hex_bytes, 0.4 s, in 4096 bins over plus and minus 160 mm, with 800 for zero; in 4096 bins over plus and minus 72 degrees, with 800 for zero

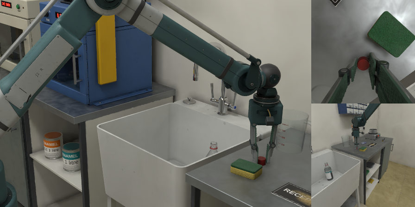R 382 768 1587, 0 100 0, -100 0 5, 33. Camera 1128, 0 34 94, 100 0 0

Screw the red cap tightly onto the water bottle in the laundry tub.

7F27FF7A881C7F47E1DBE
